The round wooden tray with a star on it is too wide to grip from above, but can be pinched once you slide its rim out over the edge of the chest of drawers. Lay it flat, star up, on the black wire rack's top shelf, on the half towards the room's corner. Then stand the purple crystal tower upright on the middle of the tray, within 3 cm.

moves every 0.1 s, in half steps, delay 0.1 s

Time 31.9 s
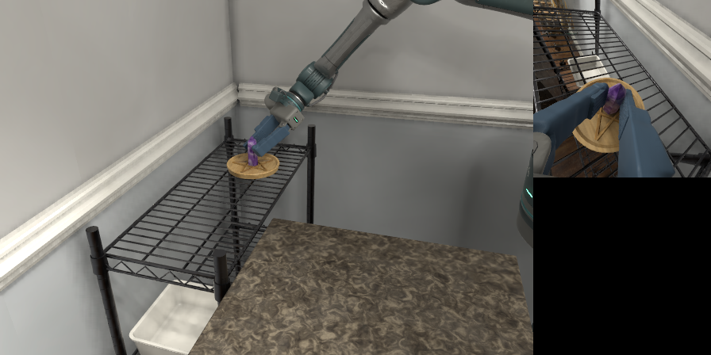C526 R482620528430558459448498585022e586518515

R500498497500500500519
hold
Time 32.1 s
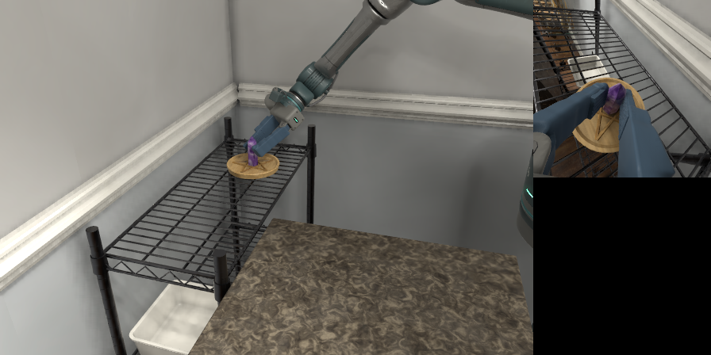C526 R482620528430558459448498585022e586518515

hold
hold
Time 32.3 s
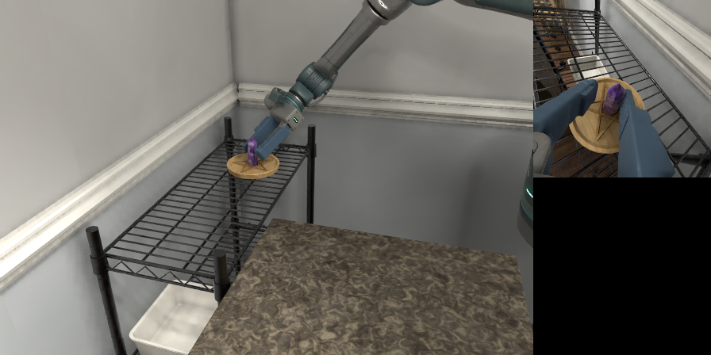C526 R482620528430558458448498585042e586518515

hold
R503494500
R504490504
